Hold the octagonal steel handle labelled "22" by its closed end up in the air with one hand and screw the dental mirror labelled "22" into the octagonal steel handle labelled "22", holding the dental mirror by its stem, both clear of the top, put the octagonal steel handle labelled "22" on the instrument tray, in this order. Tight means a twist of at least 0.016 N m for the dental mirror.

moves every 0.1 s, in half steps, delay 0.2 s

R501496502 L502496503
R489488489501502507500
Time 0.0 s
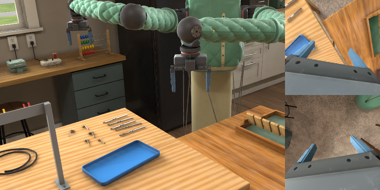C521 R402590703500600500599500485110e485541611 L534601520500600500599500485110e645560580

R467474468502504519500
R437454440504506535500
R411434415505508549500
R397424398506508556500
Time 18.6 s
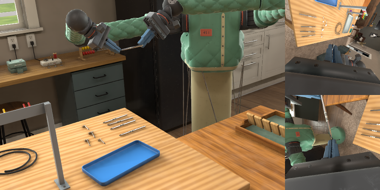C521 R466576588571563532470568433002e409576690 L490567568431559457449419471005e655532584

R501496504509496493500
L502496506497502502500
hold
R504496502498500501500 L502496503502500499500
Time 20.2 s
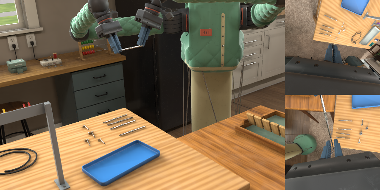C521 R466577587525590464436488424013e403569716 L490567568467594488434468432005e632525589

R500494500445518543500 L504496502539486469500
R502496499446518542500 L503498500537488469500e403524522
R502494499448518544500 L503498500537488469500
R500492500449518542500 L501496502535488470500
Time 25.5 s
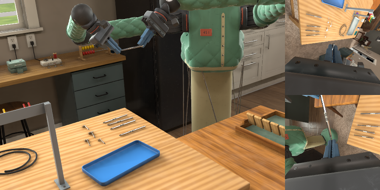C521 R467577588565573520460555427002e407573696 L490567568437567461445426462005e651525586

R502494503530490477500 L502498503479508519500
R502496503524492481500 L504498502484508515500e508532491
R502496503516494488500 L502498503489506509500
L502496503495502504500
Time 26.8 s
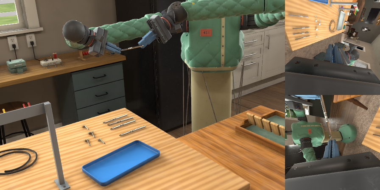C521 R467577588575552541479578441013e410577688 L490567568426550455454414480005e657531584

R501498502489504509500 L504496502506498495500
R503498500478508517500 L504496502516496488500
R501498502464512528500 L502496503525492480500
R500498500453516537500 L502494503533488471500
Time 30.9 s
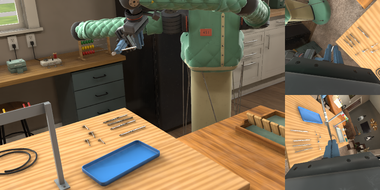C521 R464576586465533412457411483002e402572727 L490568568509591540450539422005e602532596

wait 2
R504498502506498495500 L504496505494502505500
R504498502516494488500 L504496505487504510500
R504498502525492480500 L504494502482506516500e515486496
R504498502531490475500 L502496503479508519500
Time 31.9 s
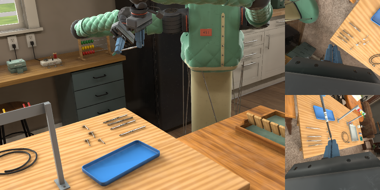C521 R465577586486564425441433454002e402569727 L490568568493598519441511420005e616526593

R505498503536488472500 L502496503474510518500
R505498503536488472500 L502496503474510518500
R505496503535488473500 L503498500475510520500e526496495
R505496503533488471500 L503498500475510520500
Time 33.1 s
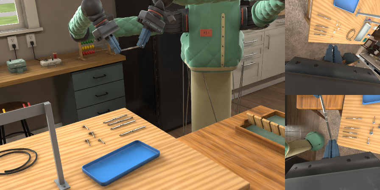C521 R466577587550586496446527420002e405570704 L489568567450581470438442447005e644520589

R504496505535488473500 L504498502476512521500
R505496503535488473500 L504496502476512521500e521522491
R504496505535488473500 L502496503478512520500
R502494503533488474500 L504496505478510520500
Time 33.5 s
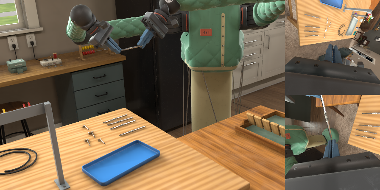C521 R467577588566571522462558428002e407573695 L489568567436565459446424464005e651521588

R502496503527490479500 L504496505481510518500
R502496503520494484511 L504498505487508513500
R502496503511498491500 L504496505492506506500
hold
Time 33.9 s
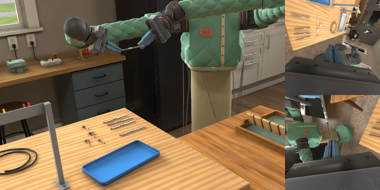C521 R467577588574553540478577439002e409576689 L489568567427551454454414478005e655527586

hold
R502496503497500502500 L502496503503500500500
R503498500487504510500 L503498500511496494500
R502498499473510521500 L503498500519494485500
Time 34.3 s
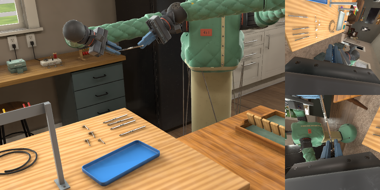C521 R467577588575552541479577440013e410576688 L489568568426550455454413480005e656527585

R500498500458514533500 L502496503530490474500
R500498500446518545500 L502496506540486466500
R500498500440522550500 L502496506543484464500
R499498496435522551500 L504496502546484464500
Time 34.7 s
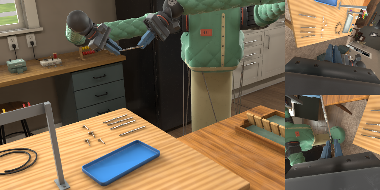C521 R467577588563576517458551425013e407573697 L489568568439570463443428460005e650519589

R499498496437522549500 L504498502546484464500
R499496496438522551500 L504500502546486464500e414516507
R498496497440522550500 L502498503543486464500
R498494497440522550500 L504496505543484464500
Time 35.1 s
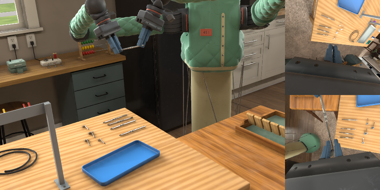C521 R466578587530590470437495423013e403569713 L490568568464592484434463434005e636518590

R499494498439520548500 L504498505543484464500
R499494498440520547500 L504498502542486467500
R502494499445518546500 L504498502539486469500e398534519
R502494499448518544500 L504498502537486469500
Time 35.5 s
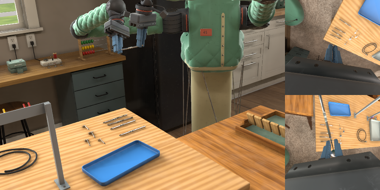C521 R465577586492572431438442447013e402569725 L490568568489599513438503422005e619523592

R503492500451516538500 L502496503532488473500
R502492503461512531500 L502498503526492477500
R504494502473508521500 L505498503518494484500
R504494502487504510500
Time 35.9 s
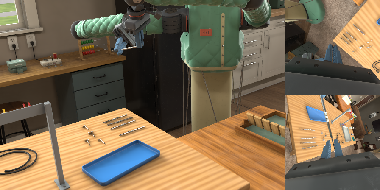C521 R465576586468539414454414478013e402571728 L490568568506593536448534422005e604528596

R504494502497502502500 L504496502
R502496503
hold
hold
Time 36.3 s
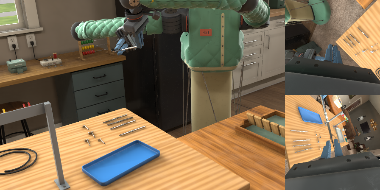C521 R465576586465533412457411484013e402572727 L490568568509591539450538422005e602529597

hold
R502498499
hold
L505496503501500502500
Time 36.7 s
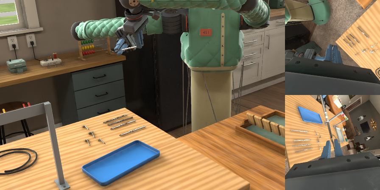C521 R465576586465533412457411484013e402572727 L490568568509592539450538422005e602529597

hold
hold
R502496503500500500487
hold
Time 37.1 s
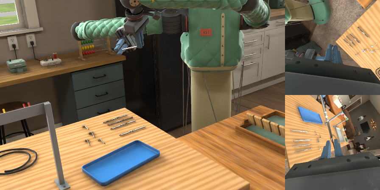C521 R465576585465533412457411484013e402572727 L490568568508591540450538422005e603529597

hold
hold
hold
R504498502506498495500 L501496502495500504500
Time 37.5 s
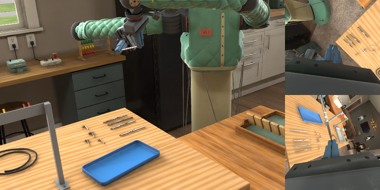C521 R464576586465533412457411484002e402572727 L490568568508591540450538422005e602529597

R504498502516496488500 L501496502489504509500
R504498502525492480500 L502496503482506516500e518488496
R504498502531488475500e499484496 L504496502478508520500
R505498503535488473500 L504496502473510521500
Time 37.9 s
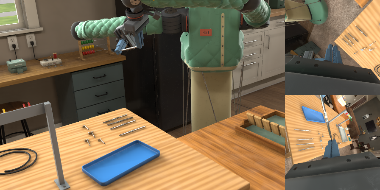C521 R464577585469542415452416476002e402571727 L490568568505594535447532421005e604529596

R505498503536488472500 L504496502473510521500
R504498502536488472500 L503498500474510518500
R504498502536488472500 L503498500474510518500
R502498503536490472500 L502498503474510518500
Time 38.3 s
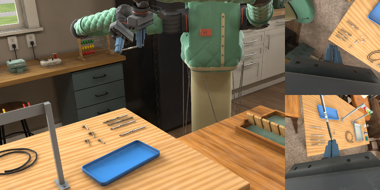C521 R465577586491570429439440449002e402568726 L490568568489598515439505421005e619523593

R505496503536488472500 L504498502472510519500e529490495
R505496503535488473500 L504496502474510518500
R505494503535490473500 L504496502475510520500
R505496503535490473500 L504498502475510520500
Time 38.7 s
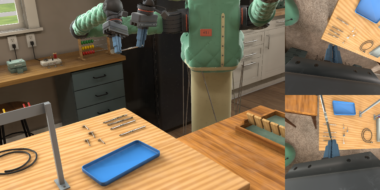C521 R466578586514586450435470430002e402568720 L489568568475597496435480426005e629519592

R505496503536488472500 L503498500475510520500
R505496503533488471500 L503498500475510520500e522500496
R504496505533488471500 L502498503475510520500
R504496505535488473500 L502496503475510520500
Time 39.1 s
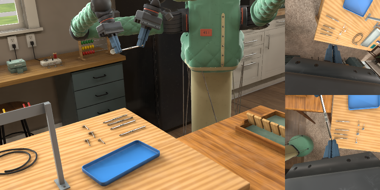C521 R466578587535590476438503421002e403569711 L489568567460589480436457437005e638517591

R504496505536488472500 L502496503475510520500
R504496502535488473500 L504498502475510520500
R504496502535490473500e514510446 L504496502475512520500
R504496505535490473500 L502496503476512521500
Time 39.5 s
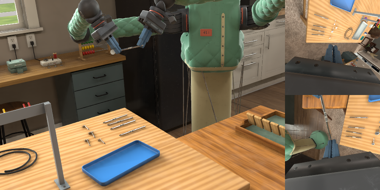C521 R467577587555584503450536421002e405571701 L489568567446577466440437451005e646515590

R504496505535488473500 L504496505478512520500
R502498503535488473500 L504498505476512519500
R501496502535488473500 L502496503476512519500
R502496503528490478500 L504498505481510518500e515538486
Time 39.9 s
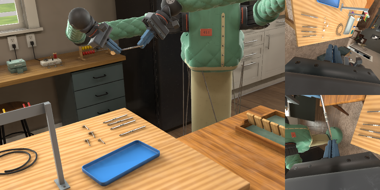C521 R467577588569567528467564430002e408574693 L489568567434561457448421468005e652517589

R502498503520494484511 L504498505487510513500
hold
R501496502503500498500 L504496505498504501500
hold
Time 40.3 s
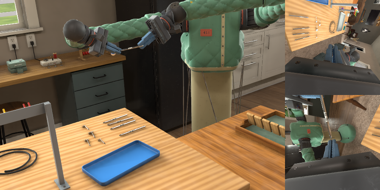C521 R467577588575552541479578440013e410577688 L489568568426550455454414480005e655522587

R504498502497500502500 L504498502
R503498500486504511500 L503498500508496494500
R503498500474510523500 L503498500519492485500
R501498502459516535500 L502496503531488475500
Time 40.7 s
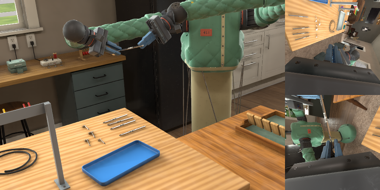C521 R467577588574555539477575438013e409576689 L489568567427552456453415478005e655521587

R498500501446518545500e482474555 L502494506538486468500
R499498498440520550500 L504494505543486464500
R499496496438522551500 L504498505547486463500
R499498493437522549500 L504498502546484464500
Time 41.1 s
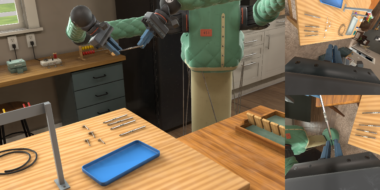C521 R467578588556583505451538422013e406571701 L489568568445576466440435453005e646513591

R498498494437522549500 L504498502546484464500e413520502
R498496497438522551500 L502498503544486465500
R499494498440520550500 L501496504543486464500
R499496498440520550500 L502498503543484464500
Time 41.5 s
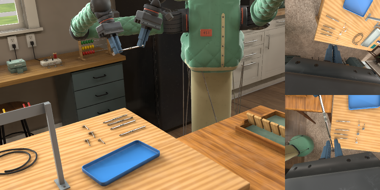C521 R466578586521589459435482426013e403568716 L490568568469595491434472430005e633515592

R497494500440520547500 L502498503541484465500e398536516
R500494500443520544500 L504500502539486469500
R503494500446518542500 L504498502538488470500
R503492500453516537500 L504498502532490473500
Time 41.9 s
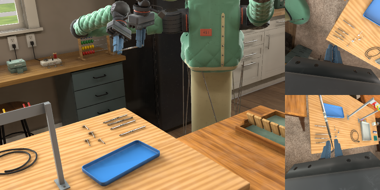C521 R465577586485564425441433455013e402568726 L490568568494598520441512421005e615521595

R503492500459512532500 L502498503527490476500
R504492502472508522500 L504496505518494484500
R502494503 L505496503508498494500e454518513
hold
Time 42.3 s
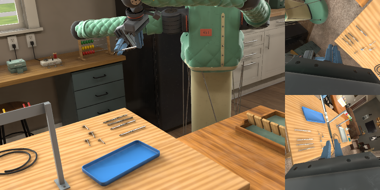C521 R465576585466535412456412482013e402571727 L490568568508592539450537422005e603528597

hold
hold
R501498502500502500487
hold
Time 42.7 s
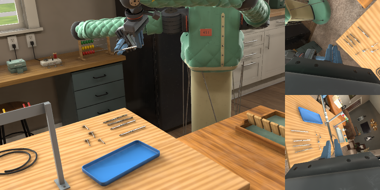C521 R465576586466533412457411483013e402571728 L490568568508591540450538422005e602527598

R503496500
hold
L502496503500500500500
hold
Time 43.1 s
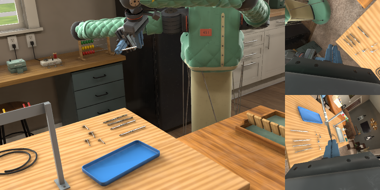C521 R465576585465533413456412484002e402571727 L490568568508591540450538422005e602527598

R504496502503498498500 L502498503497500502500
R504498502511496491500 L502498503492502506500
R504498502520492484500 L502498503486504511500
R504498502528490478500 L502496503478508517500
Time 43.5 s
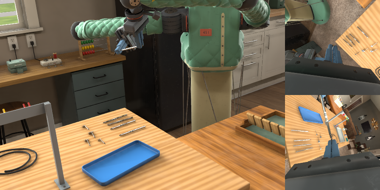C521 R465577585467537413454413480002e402571727 L490568568507592538449536422005e604526597

R504498502533488474500 L504496502475510520500
R506498501535488473500 L504496502475510520500e529484495
R504498502535488473500 L504496502475510520500
R504498502536488472500 L502496503474510518500
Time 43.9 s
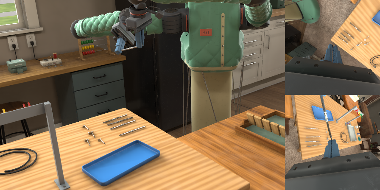C521 R465577586481558421444427460002e402569728 L490568568496597524442517420005e612523595

R504498502536488472500 L502498503474510518500
R505496503536490472500 L503498500474510518500
R505496503536488472500e503498462 L503498500475512520500e528492496
R505496503536488472500 L504498502475510520500
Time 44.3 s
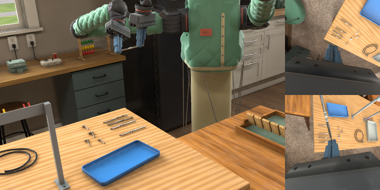C521 R465578586504581441435457437002e402568722 L489568568480598503436490424005e625517593

R505496503533488471500 L504498502474510518500
R505496503533488471500 L504496502474510518500
R504496505536488472500 L502498503475510520500
R505496503536490472500 L504498502475510520500
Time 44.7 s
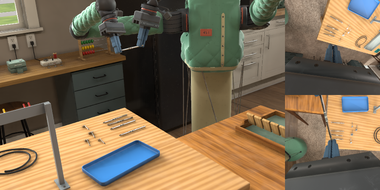C521 R466578586527590465436490424002e403568715 L489568568466593486435466432005e635514592

R505496503535490473500 L504498502475510520500e523502494
R504494505535488473500 L502496503475512520500
R504494505535488470500 L502496503475512520500
R504496505535488470500 L502496503476512521500
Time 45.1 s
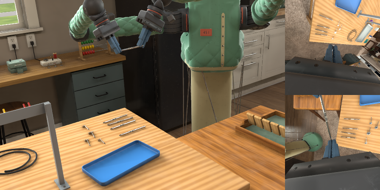C521 R466577587547588492445523420002e404570705 L489568568451583472438444445005e643511592

R504496502535488473500 L504498502476510521500e521512494
R504496502535488473500 L504496502476510521500
R504496505535488473500e516518446 L504496505475512520500
R504496505536490472500 L504496505475512520500
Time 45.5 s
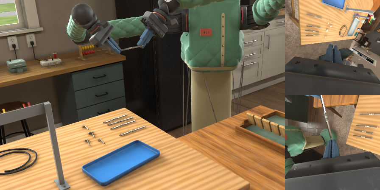C521 R467577588565574519460554426002e407573696 L489568567438567460445426461005e649510592

R502496503531490475500 L504498505479512519500
R501496502524492481500 L502498503485510514500
R501496502516494488511 L504496505490508510500
hold
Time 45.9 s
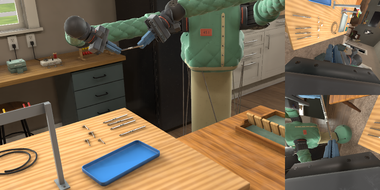C521 R467577588574555539477575438002e409576689 L489568567428552454453415477005e654516589

R502496503502500499500
hold
R504498502492502506500 L503498500505498496500
R502500499482506516500 L502498499514494489500
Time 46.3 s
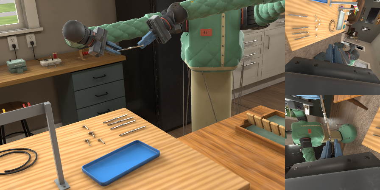C521 R467576588575551541480578440013e410576688 L489568568426550455454413480005e656518589

R502498499467512529500 L503496500524490479500e460478511
R500498500450518539500 L502496503535488470500e450498504
R500498500440522547500 L504498505542486467500
R499498498438522551500e482474565 L504496505544484465500
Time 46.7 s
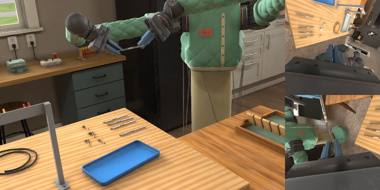C521 R467577588566572521462557427013e407573695 L489568567436566461445425463005e650513591

R498498497437522552500 L504496502544484463500
R498498497438522551500 L504498505544486463500
R499498496440522550500 L502498503546486464500
R499496496439520548500 L502498503546484464500
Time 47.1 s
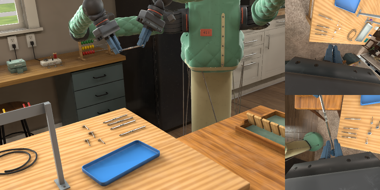C521 R466578587535590475438502421013e403568711 L490568568461590481435458437005e638514592

R498496497439520548500 L502498503543484464500e402530511
R499494498441520548500 L502498503541486465500
R500492500441520548500 L504498502540486466500
R502494499445520543500 L504500502538486468500e400534525
